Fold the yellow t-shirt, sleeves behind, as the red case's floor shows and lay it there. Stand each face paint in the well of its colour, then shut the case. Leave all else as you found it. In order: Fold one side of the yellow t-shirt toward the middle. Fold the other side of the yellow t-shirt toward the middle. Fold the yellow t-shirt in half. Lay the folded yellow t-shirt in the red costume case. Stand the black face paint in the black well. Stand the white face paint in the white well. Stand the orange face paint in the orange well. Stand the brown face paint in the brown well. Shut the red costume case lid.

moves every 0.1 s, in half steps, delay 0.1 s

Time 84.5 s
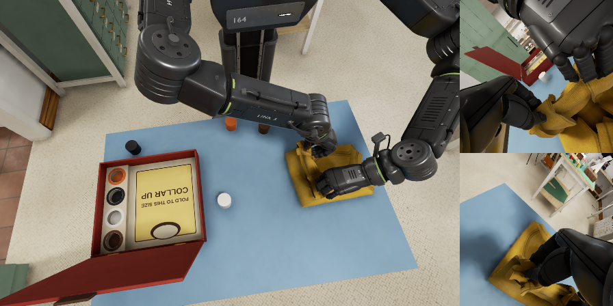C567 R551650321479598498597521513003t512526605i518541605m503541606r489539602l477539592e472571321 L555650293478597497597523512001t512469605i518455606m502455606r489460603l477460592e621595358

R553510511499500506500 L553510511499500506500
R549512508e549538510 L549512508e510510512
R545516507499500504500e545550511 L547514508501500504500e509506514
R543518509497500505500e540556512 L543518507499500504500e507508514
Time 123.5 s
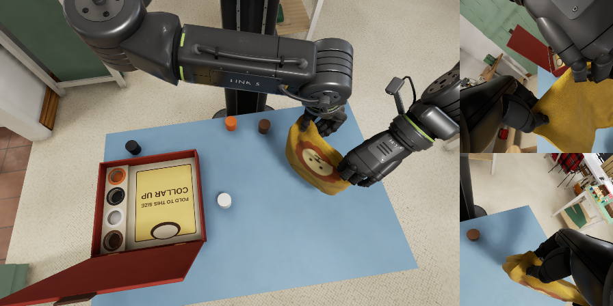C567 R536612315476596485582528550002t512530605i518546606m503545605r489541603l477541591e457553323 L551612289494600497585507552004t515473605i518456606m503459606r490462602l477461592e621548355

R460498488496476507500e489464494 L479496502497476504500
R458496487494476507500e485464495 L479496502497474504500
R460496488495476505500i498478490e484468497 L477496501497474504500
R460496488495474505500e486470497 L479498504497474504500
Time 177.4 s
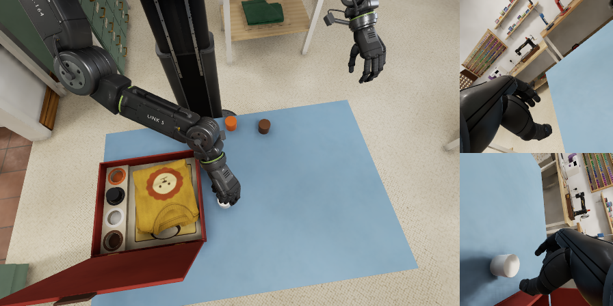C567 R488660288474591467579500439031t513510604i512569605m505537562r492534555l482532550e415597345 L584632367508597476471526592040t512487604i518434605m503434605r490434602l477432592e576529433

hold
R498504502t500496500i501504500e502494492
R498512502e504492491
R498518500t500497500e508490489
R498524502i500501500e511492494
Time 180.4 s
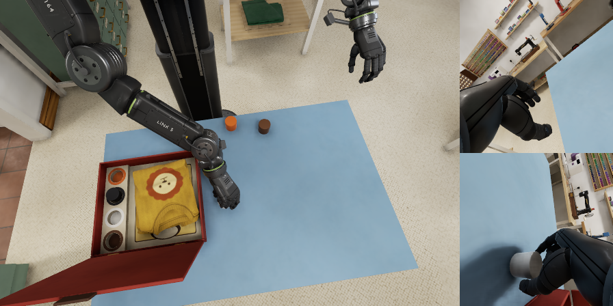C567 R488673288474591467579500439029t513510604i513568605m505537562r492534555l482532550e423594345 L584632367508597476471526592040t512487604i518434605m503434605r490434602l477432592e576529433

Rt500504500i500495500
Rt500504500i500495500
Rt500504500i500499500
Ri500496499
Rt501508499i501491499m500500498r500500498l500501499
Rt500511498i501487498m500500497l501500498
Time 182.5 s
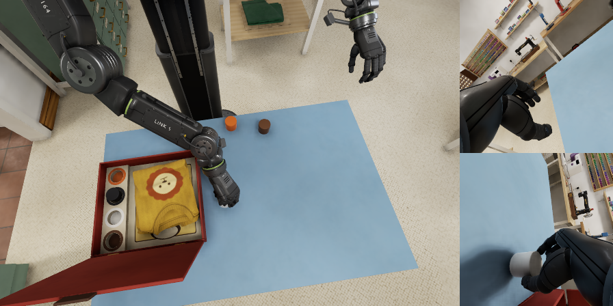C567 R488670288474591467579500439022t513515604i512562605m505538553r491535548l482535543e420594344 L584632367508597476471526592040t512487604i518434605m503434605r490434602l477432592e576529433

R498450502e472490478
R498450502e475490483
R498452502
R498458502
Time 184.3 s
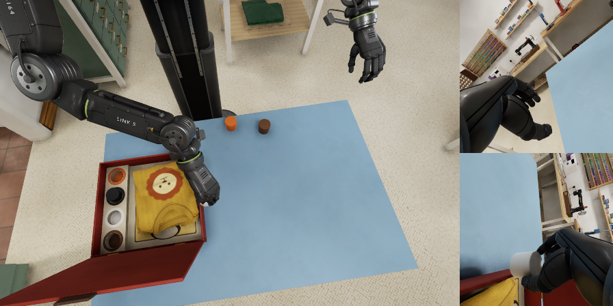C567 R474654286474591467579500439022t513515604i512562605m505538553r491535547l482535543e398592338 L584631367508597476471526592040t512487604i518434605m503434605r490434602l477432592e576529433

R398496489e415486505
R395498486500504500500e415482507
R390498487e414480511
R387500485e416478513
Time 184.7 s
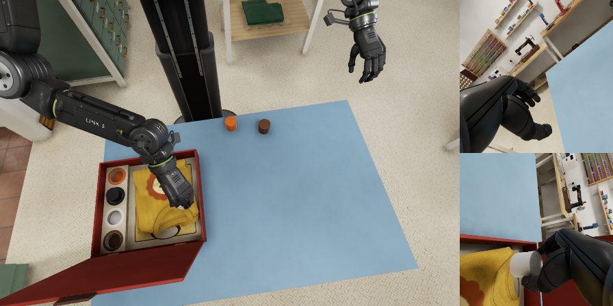C567 R457654283474591467578500438022t513515604i512562605m505538553r491535547l482535543e383590338 L584632367508597476471526592040t512487604i518434605m503434605r490434602l477432592e576529433

R386500487500502500500e419474518
R386502487500504500500e423472519
R388500487e428470520
R390502487e433470519
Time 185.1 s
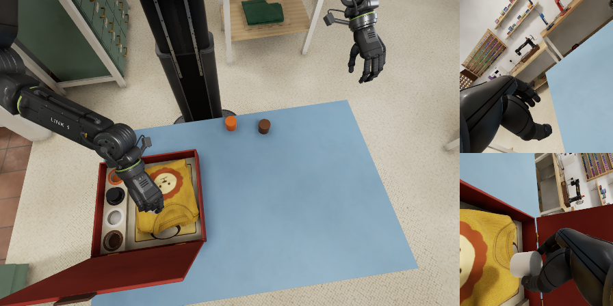C567 R438654281473591467577500437022t513515604i512562605m505538553r491535547l482535543e369585341 L584631367508597476471526592040t512487604i518434605m503434605r490434602l477432592e576529433

R395502486500502500500e439470520
R397504487e447470520
R402510488500504500500e455476521
R408518491500504500500e465482519
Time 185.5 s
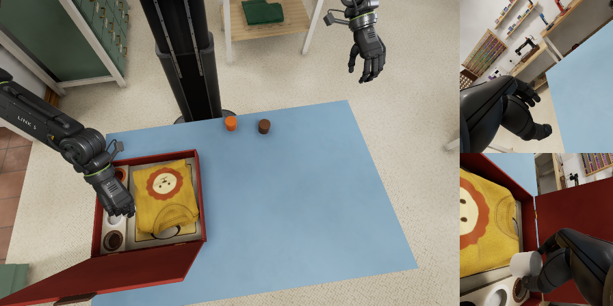C567 R420655278473591468576500436022t513515604i512562605m505538553r491535547l482535543e358580344 L584631367508597476471526592040t512487604i518434605m503434605r490434602l477432592e576529433

R428530493
R450536496
R472546498500502500500
R485550501
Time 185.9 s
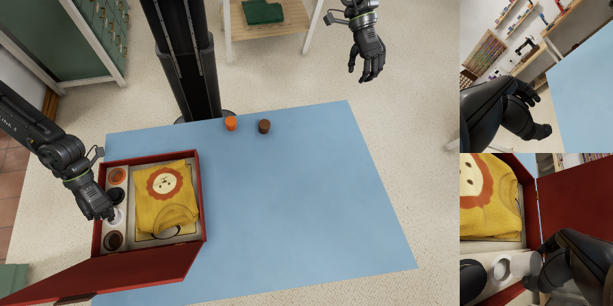C567 R406659277473591468575500434022t513515604i512562605m505538553r491535547l482535543e353578347 L584631367508597476471526592040t512487604i518434605m503434605r490434602l477432592e576529432

R493538503
hold
hold
hold
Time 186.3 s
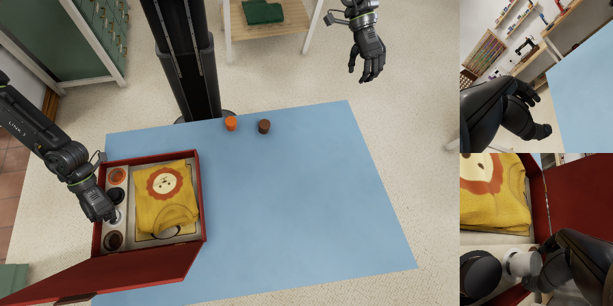C567 R404666277472591469575500434022t513515604i512562605m505538553r491535547l482535543e356582348 L584632367508597476471526592040t512487604i518434605m503434605r490434602l477432592e576529432

hold
R500500500
R502502500
R502506500498500502500
R502508502
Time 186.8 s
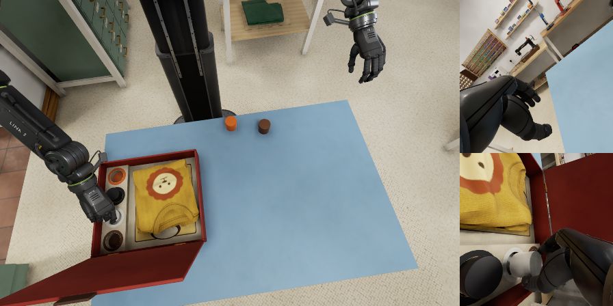C567 R405666276472591469575500434022t513515604i512562605m505538553r491535547l482535543e356582348 L584631367508597476471526592040t512487604i518434605m503434605r490434602l477432592e576529432

R499508504
R497508504t500514498i502485497r500501500
R498510502
R498510500
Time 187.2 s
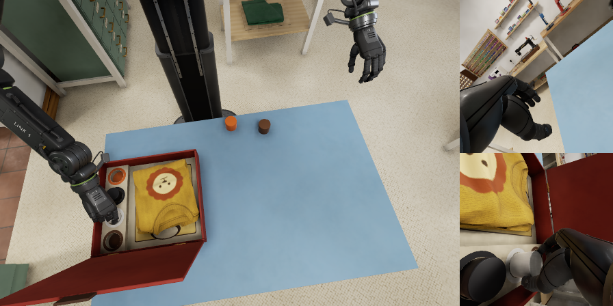C567 R405668277472590468575500434022t513515604i513562605m505538553r491536547l482535543e357584349 L584631367508597476471526592040t512487604i518434605m503434605r490434602l477432592e576529432

R500510502
R500510502
R498498502
R497496504t505513498
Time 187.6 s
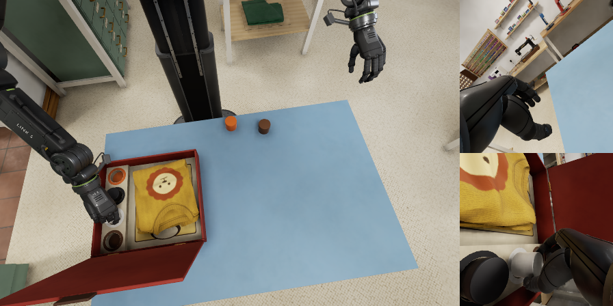C567 R405670276472590468575500434022t509516604i513562605m505538553r492536547l482535543e358585349 L584632367508597476471526592040t512487604i518434605m503434605r490434602l477432592e576529432

hold
hold
hold
hold
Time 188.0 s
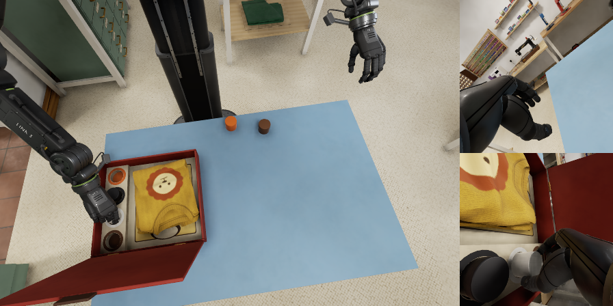C567 R405669277472590468575500434022t513515605i513562605m505538553r492536547l482535543e358584349 L584631367508597476471526592040t512487604i518434605m503434605r490434602l477432592e576529432

hold
R500500502500498498500
R499502504502498498500t500515497i501486497
R497504504
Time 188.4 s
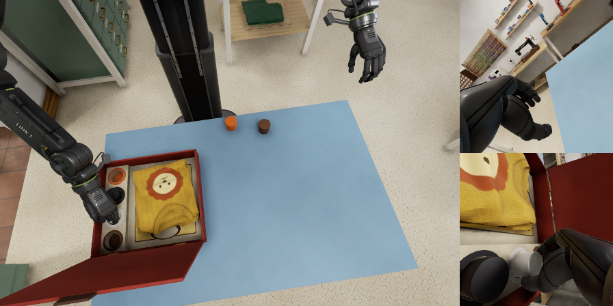C567 R405669277472590468575500434022t513515605i513562605m505538553r492536547l482535543e358584349 L584631367508597476471526592040t512487604i518434605m503434605r490434602l477432592e576529432

R498506502
R500508502
R500508502
R500506502
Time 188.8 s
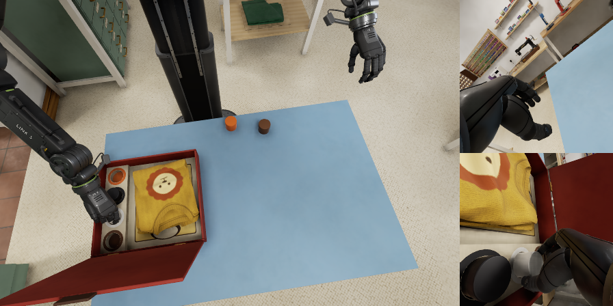C567 R405670277472591469575500434022t513515604i512562605m505538553r492536547l482535543e358584348 L584631367508597476471526592040t512487604i518434605m503434605r490434602l477432592e576529432

R498506502
R498506502
R497508504
R499508504
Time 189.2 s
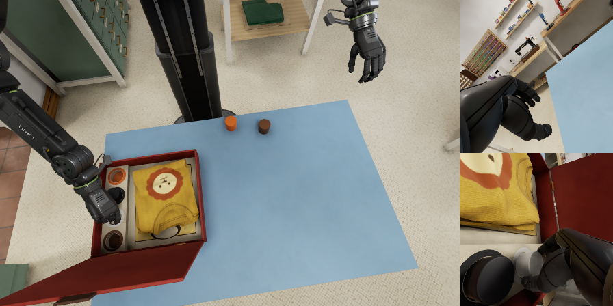C567 R405672277472591469575500434022t512515604i512562605m505538553r492536547l482535543e359585349 L584631367508597476471526592040t512487604i518434605m503434605r490434602l477432592e576529432

R499506504
R498498502
R498498502
hold
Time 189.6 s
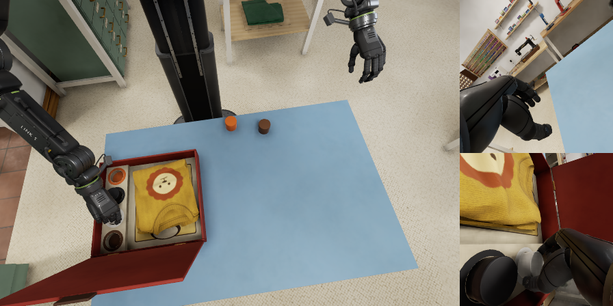C567 R405672277472591468575500434022t511515604i512562605m505538553r492536547l482535543e360586349 L584632367508597476471526592040t512487604i518434605m503434605r490434602l477432592e576529432

hold
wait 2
Rt502513498i502486497
Rt501506499i501493499
R500498502t500499500i500501500
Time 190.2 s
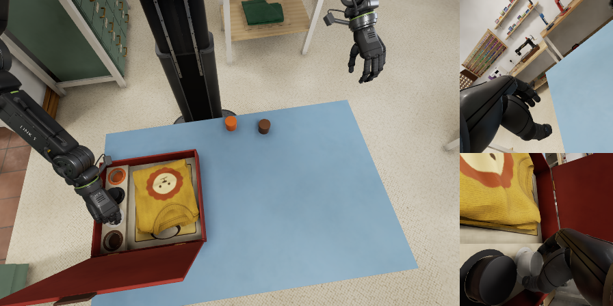C567 R405672277472591469575500434022t512515604i512562605m505538553r492536547l482535543e360586349 L584631367508597476471526592040t512487604i518434605m503434605r490434602l477432592e576529432

hold
Rt500499500i500501500
Rt500498500i500502500
Rt500497500i500503500
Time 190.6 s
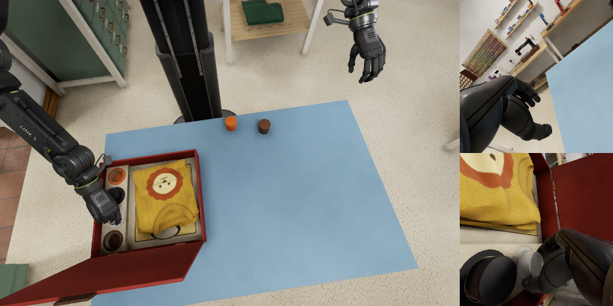C567 R405672277472591469575500434025t511513604i512564605m505538553r492536547l482535543e360586349 L584631367508597476471526592040t512487604i518434605m503434605r490434602l477432592e576529432

Rt501496500i501505500m500499504r500500502l500500502
Rt501498500i501503500m500500505r500498505l500498504
Rt501499500m500500505r500499503l501497504
Rm500500505r500498505l501498504
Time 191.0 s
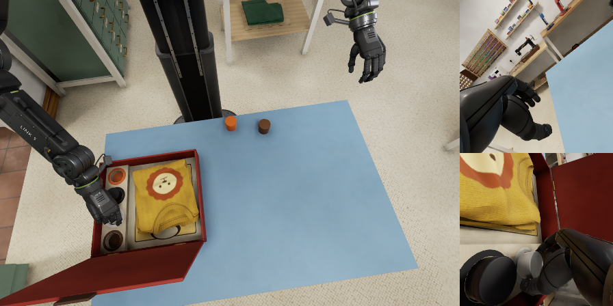C567 R405672277472591469575500434030t512510604i513569605m505537557r492535550l482534545e360586349 L584631367508597476471526592040t512487604i518434605m503434605r490434602l477432592e576529432

Rm500499504r500499504l500500502
Rm500499503l500500502
Rm500500502
Rr500500501l500500501
Rl500500501
hold
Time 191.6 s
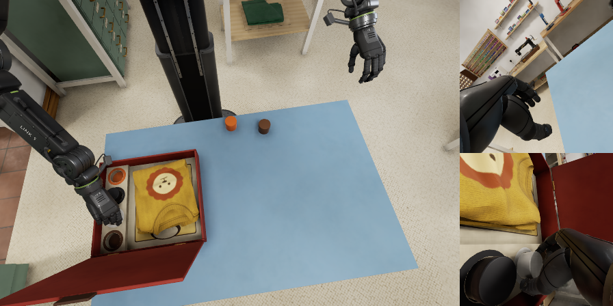C567 R405672277472591469575500434030t512510604i513569605m505537562r492534555l482533550e360586349 L584631367508597476471526592040t512487604i518434605m503434605r490434602l477432592e576529432

hold
R497480504
R497462504
R497448504498502500500
R501444504
R506444509500498500500
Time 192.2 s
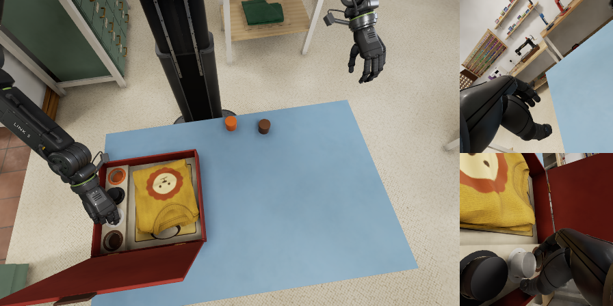C567 R405667277472591468575500434030t512510604i513569605m505537562r492534555l482533550e357583349 L584631367508597476471526592040t512487604i518434605m503434605r490434602l477432592e576529432

R519444518500496500500
R535446530500494500500
R551452541500492500500
R560466547500490498500
